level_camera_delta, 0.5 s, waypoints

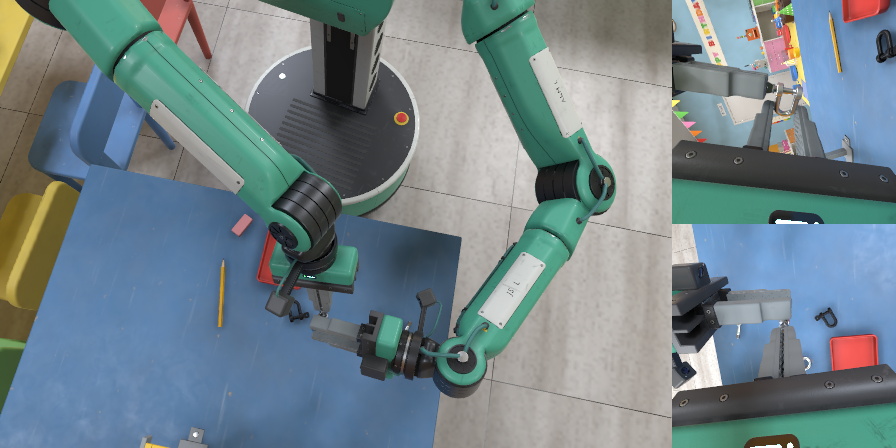R -13 747 86, 9 91 -40, -97 17 16, 2. L -17 766 47, -94 19 27, 6 91 -42, 23. Camera 1727, 1 96 27, 100 -1 0

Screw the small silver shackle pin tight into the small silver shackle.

R499500500503528487498 L500500500500500500477
